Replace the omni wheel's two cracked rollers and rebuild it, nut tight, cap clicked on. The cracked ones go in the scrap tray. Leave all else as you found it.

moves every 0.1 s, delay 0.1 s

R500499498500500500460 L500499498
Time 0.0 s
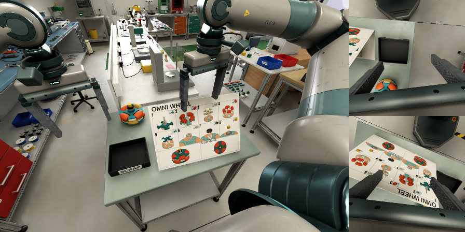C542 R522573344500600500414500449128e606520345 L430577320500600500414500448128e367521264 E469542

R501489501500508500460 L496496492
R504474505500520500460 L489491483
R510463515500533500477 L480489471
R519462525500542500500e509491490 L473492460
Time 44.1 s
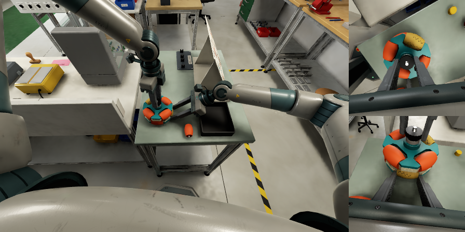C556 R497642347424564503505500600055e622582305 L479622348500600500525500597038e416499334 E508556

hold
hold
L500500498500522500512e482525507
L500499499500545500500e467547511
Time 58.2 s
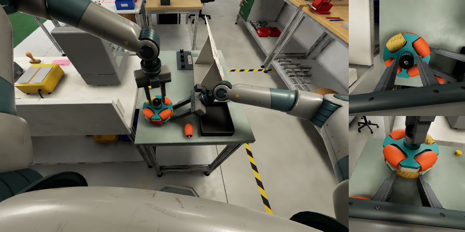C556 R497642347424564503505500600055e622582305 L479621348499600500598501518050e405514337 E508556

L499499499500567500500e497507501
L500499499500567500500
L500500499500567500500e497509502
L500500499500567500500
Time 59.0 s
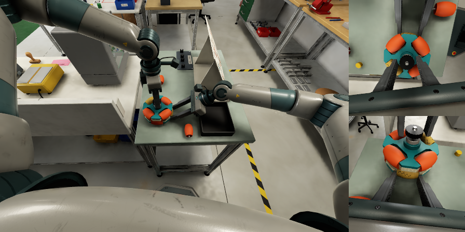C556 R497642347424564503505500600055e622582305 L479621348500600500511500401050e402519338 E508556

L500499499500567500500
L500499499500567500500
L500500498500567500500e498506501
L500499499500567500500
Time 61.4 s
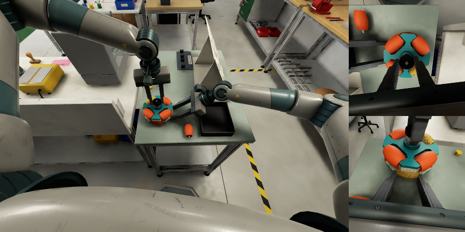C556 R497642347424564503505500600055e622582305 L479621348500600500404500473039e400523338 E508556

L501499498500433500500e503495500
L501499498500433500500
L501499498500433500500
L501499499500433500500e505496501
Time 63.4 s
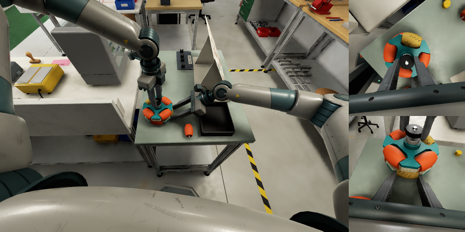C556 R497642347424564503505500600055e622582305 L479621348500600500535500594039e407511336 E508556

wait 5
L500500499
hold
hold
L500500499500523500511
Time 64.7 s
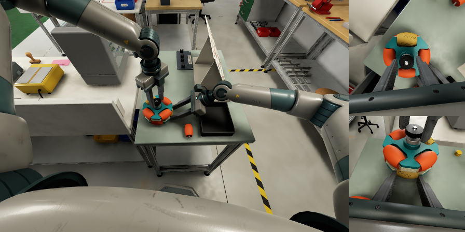C556 R497642347424564503505500600055e622582305 L479621348500600499570501572050e406512337 E508556

L500499499500567500500
L500499499500567499500e497507501
L500499499500567499500
L500499499500567499500
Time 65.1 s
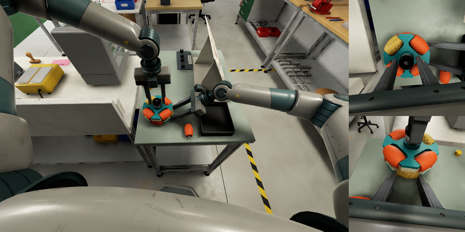C556 R497642347424564503505500600055e622582305 L479621348500600499600500498050e405514337 E508556

L500499498501567500500
L500499499501567500500e498509502
L500500498500567500500
L500499499500567500500e500507502
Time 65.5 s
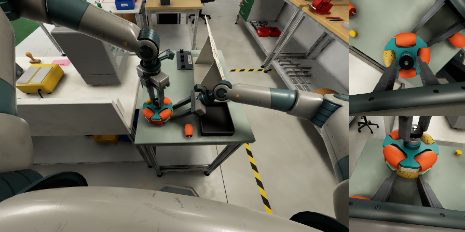C556 R497642347424564503505500600055e622582305 L479621348500600500566500425050e403517337 E508556

L500499499500567500500
L500499499500567500500e498506501
L500500499500567500500
L500500499500567500500e498506501
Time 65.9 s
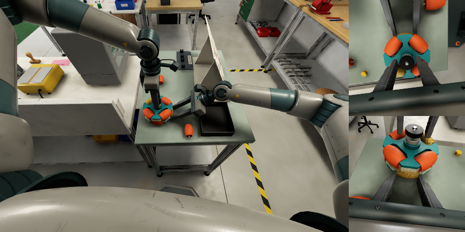C556 R497642347424564503505500600055e622582305 L479621348500600500490500400050e402520338 E508556

L499499499500567500500
L499499499500567500500
L500499499500567500500e498506501
L500499499500567500500
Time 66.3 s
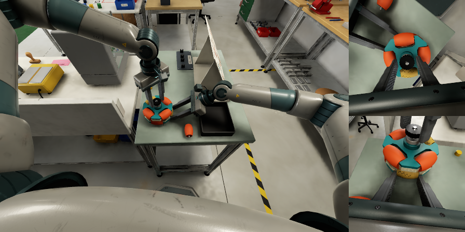C556 R497642347424564503505500600055e622582305 L479621348500600500420500439050e401522338 E508556

L500499499500567500500
L500499499500567500500e501507502
L500499499500567500500
L500499499501567500500e501502501
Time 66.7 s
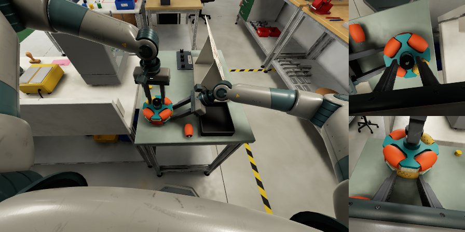C556 R497642347424564503505500600055e622582305 L479621348500600500401500517050e400524338 E508556

L500500498501567500500
L500500498501567500500
L500499499500563500500
L500499499500544501500e503503502
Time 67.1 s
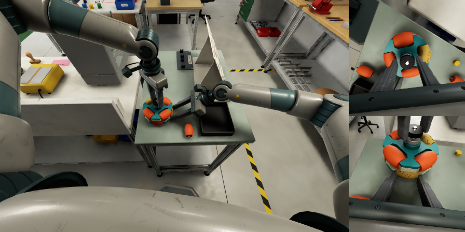C556 R497642347424564503505500600055e622582305 L479621348501600500454500589050e399526338 E508556

L500499499500519500476
L500499499500484500500
L500499499500456500500e501497500
L500499499500439500500
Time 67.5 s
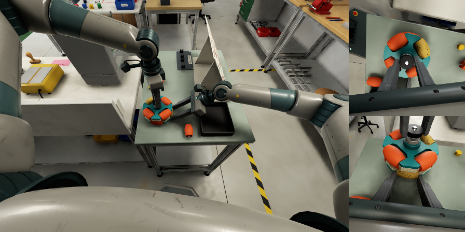C556 R497642347424564503505500600055e622582305 L479621348500600500458500591039e399526338 E508556

L500499499500434500500
L500499498500433500500e502496500
L500499498500433500500
L500499498500433500500
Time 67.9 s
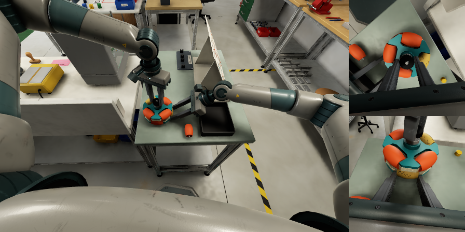C556 R497642347424564503505500600055e622582305 L479621348500600500406500533039e400524338 E508556

L501499498500433500500e504496501
L501499498500433500500
L501499498500433500500e505495501
L501499498500433500500
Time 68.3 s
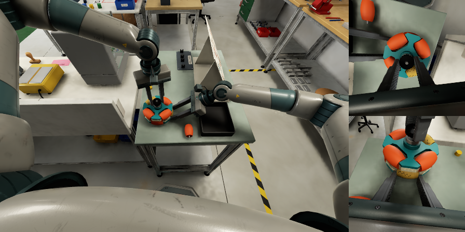C556 R497642347424565503505500600055e622582305 L479621348500600500411500454039e401523338 E508556

L501499498500433500500e504495500
L501499499500433500500
L501499499500433500500e504494500
L501499499500433499500
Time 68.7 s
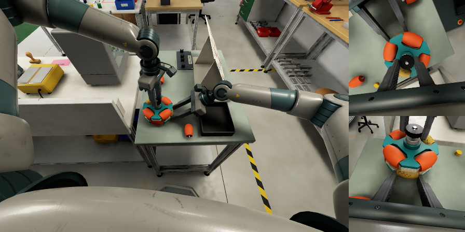C556 R497641347424564503505500600055e622582305 L479621348500600500473500404039e402520338 E508556

L501499499500433500500e503493500
L502499499500433500500
L502499499500432500500
L501499499500432500500e505494500
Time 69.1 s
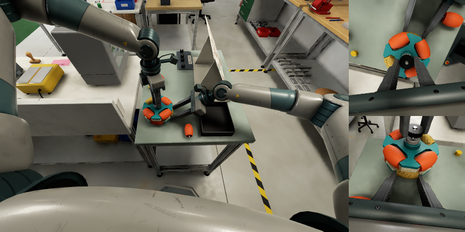C556 R497642347424564503505500600055e622582305 L479621348499600500561500421039e403518338 E508556

L501499499501433499500
L501499500501433500500
L501499500501433500500e505493500
L501499500500433500500
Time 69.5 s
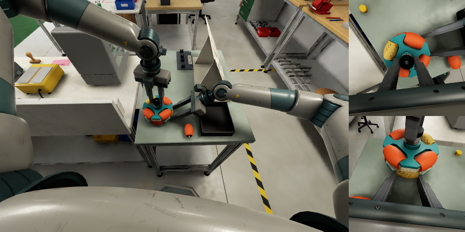C556 R497642347424564503505500600055e622582305 L479621348500600500600500491039e404515337 E508556

L501499500500433500500e506491499
L501499500500433500500
L501499500501433500500
L500499500501433500500e506491499
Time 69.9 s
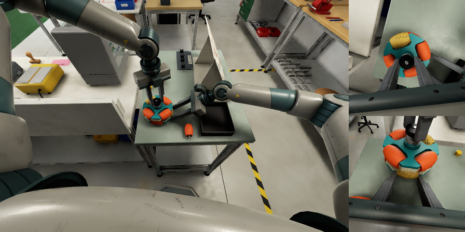C556 R497641347424564503505500600055e622582305 L479620348500600499581500559039e405512337 E508556

L500499499500436500500
L500499499500455500500
hold
L500499499
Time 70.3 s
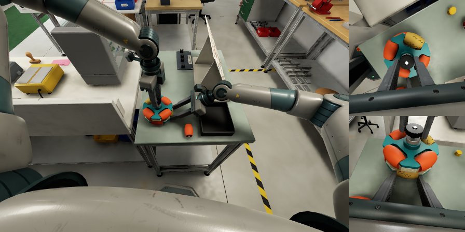C556 R497642347424564503505500600055e622582305 L479621348500600500525500597039e407509336 E508556

L500499499500499500500
hold
L500499499500503500511
L500499499500522500500
L500499499500543500500e498507502
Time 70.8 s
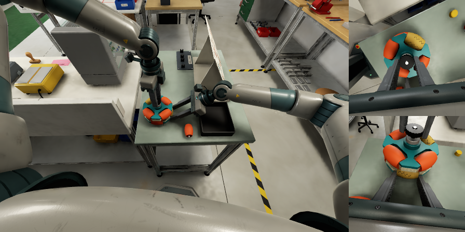C556 R497642347424564503505500600055e622582305 L479621348500600500525500597049e407509336 E508556

L500499499500558500500
L500499499500563500500
L500499499500564500500e496510503
L499500499501565500500
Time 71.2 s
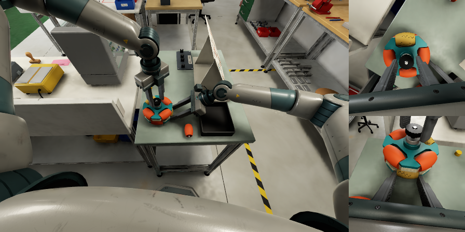C556 R497641347424564503505500600055e622582305 L479620348500600499575501566050e406512337 E508556

L500499499501565500500
L500500498500565500500e497509502
L500499499500564500500
L500499499500564500500
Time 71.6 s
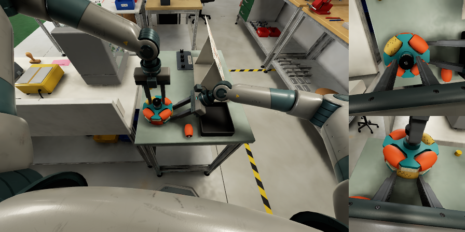C556 R497642347424564503505500600055e622582305 L479621348500600500600500492050e404515337 E508556

L500499499500564500500e497509502
L500499499500564500500
L500499499500565500500e498506501
L500499499500565500500
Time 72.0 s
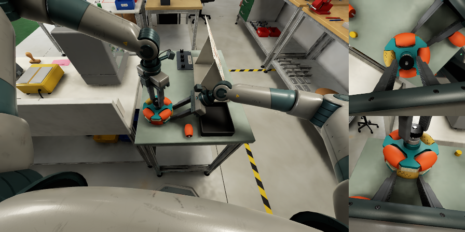C556 R497642347424564503505500600055e622582305 L479621348500600500557500418050e403518337 E508556

L500500499500565500500e498506501
L500499499500564500500
L500499499500564500500
L500499498500564500500e497506501
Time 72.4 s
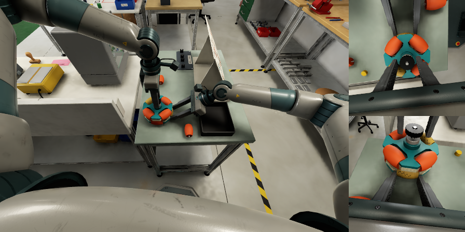C556 R497642347424564503505500600055e622582305 L479620348500600500482500402050e402520338 E508556

L500500499500565500500
L500499499500565500500
L500499499500564500500e499506501
L499499499500564500500
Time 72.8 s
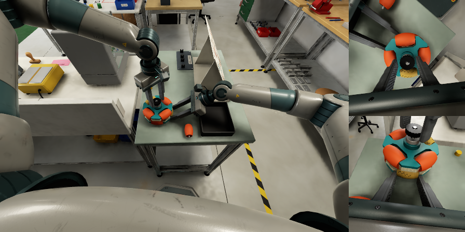C556 R497642347424564503505500600055e622582305 L479621348500600500417500444050e400522338 E508556

L500499499500564500500
L500499499500561500500e502506502
L500499499500543500500
L500500499500518500476
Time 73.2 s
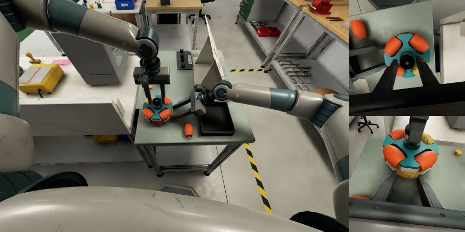C556 R497642347424564503505500600055e622582305 L479620348501600500400501509050e400524338 E508556

L500500498500484500500
L500499498500458500500e503497500
L501499498500442500500
L501499498500437500500
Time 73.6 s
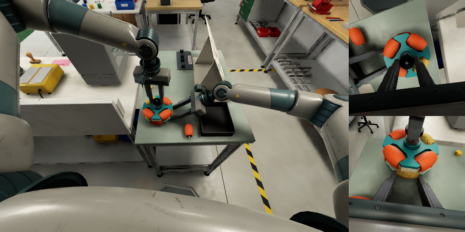C556 R497642347424564503505500600055e622582305 L479621348500600500400500496039e400523338 E508556

L501499498500435500500e505496501
L501499498500435500500
L501499498500435500500
L501499498500435500500e506497501
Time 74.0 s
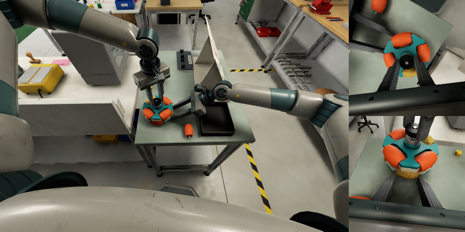C556 R497642347424565503505500600055e622582305 L479621348500600500432500426039e401521338 E508556

L501499499500435500500
L501499499500435500500e505493500
L501499499500435500500
L501499499500435500500
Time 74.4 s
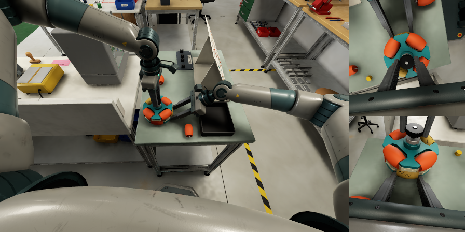C556 R497642347424564503505500600055e622582305 L479620348500600500505500400039e402519337 E508556

L501499499500436500500e505496501
L501499499500436499500
L501499499500435499500e506494500
L501499499500435500500
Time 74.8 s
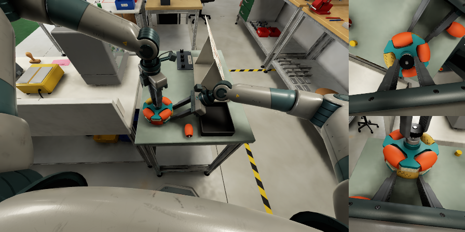C556 R497642347424564503505500600055e622582305 L479621348499600500567500426039e403518337 E508556

L501499499500435500500
L501499499500435500500e505495500
L501499499501435499500
L500499499501436500500e506491499
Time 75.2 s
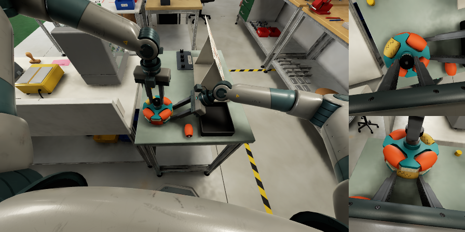C556 R497642347424564503505500600055e622582305 L479620348499600499600501496039e404515337 E508556

L500499499500436500500
L500499499500436500500e507491499
L500499499500435500500
L500498499500439500500
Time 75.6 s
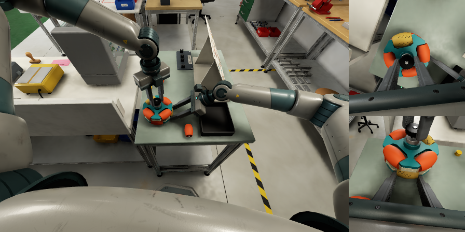C556 R497642347424564503505500600055e622582305 L479620348500600500566500575039e406511336 E508556

L500495499500457500500
L500492499
L500493499
L500495499500499500500
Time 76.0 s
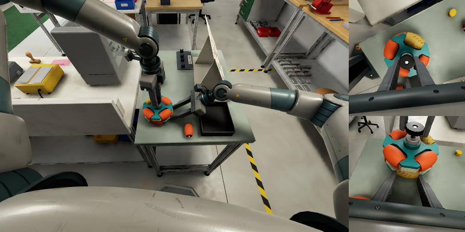C556 R497641347424564503505500600055e622582305 L479619348500600500524500597039e406509335 E508556

hold
hold
hold
R499499499500500500514 L500489500500502500500e501494498
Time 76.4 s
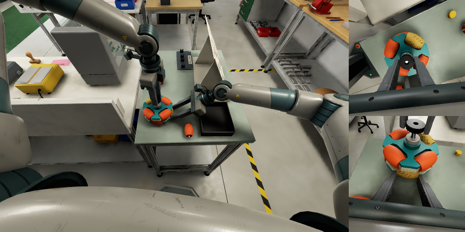C556 R497641347424564503505500600055e622582305 L479618348500600500524500597039e406509335 E508556

R501498497 L500481505500505500500
R507493492500502499500 L500483522500513500500
R515488484500503496500 L500493539500521500500
R518487480499507491500e515481495 L500507549500525500500
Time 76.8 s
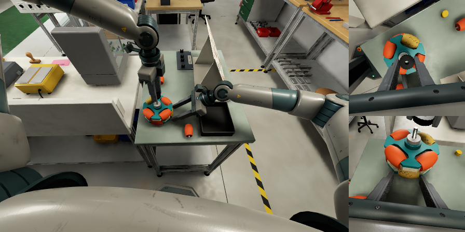C556 R498640346424565504506500600069e622581305 L479613353500600499533500594039e406507334 E508556

R517489478498512486503e510484498 L500515550501526500500
R515490476497516483500 L500524550501527500500
R515490474496518481500 L499530550502529500500
R515490472495519479500 L499539548501531500500
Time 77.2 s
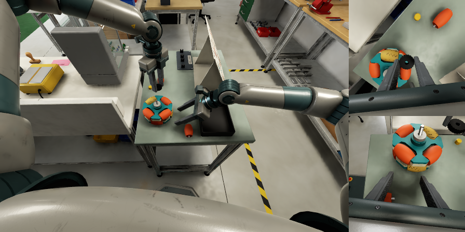C556 R505636337440579514523501597072e626574304 L479621373500600498565501576039e409518340 E508556

R514490471493520479500 L499545543502532499500
R514491470492520479500 L500548534501528499500
R514491468490520480500 L499546522502521499500e515534510
R514490466489519480500 L500538512502513500500e513526507
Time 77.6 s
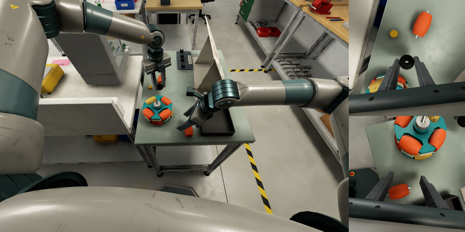C556 R509633328461590518544500590072e621570309 L479635385500600498585501552039e413530344 E508556

R513490464488519480500 L500527504
R513490463486519481500e460478525 L501516500
R512490462485519482500e462479522
R511490463486517485500
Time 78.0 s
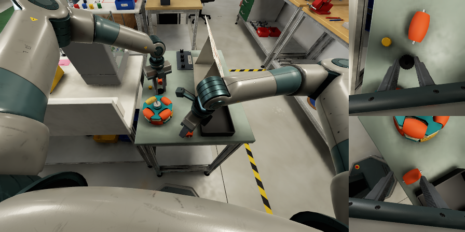C556 R515629315489599509566500575072e605560321 L479645387500600500589500545039e416537345 E508556

R509490464489512489500
R506492472493507493500
hold
hold
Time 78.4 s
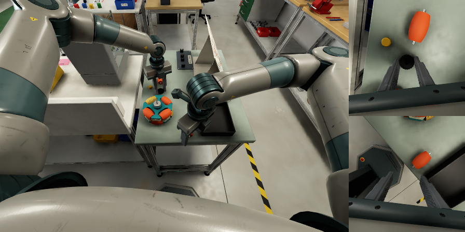C556 R517626306500600501574500567072e600557323 L479644387500600500589500545039e416537345 E508556

hold
hold
L500499499500500500517
hold
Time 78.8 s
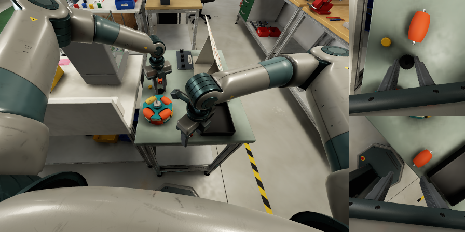C556 R517626305500600500574500567072e599557324 L479644387500600500589500545056e416537345 E508556

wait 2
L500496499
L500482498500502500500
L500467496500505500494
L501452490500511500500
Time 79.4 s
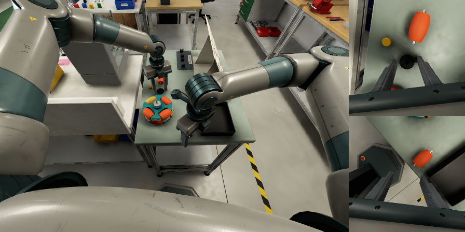C556 R517626305500600500574500567072e599557324 L479643387500600500589500545056e416536345 E508556

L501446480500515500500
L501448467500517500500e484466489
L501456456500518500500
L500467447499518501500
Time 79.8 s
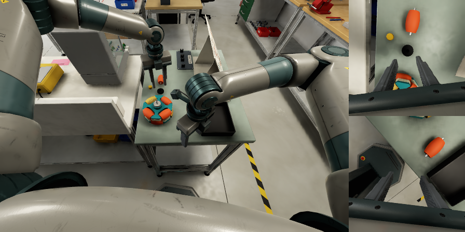C556 R517626305500600500574500567072e599557324 L479626381500600500595500530050e411525342 E508556

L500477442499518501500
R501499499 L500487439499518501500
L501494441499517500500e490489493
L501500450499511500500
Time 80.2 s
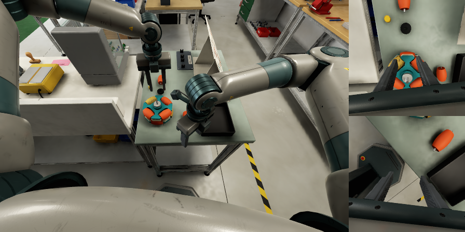C556 R517627305500600500574500567072e599557324 L480617363500600501600500508050e405517338 E508556

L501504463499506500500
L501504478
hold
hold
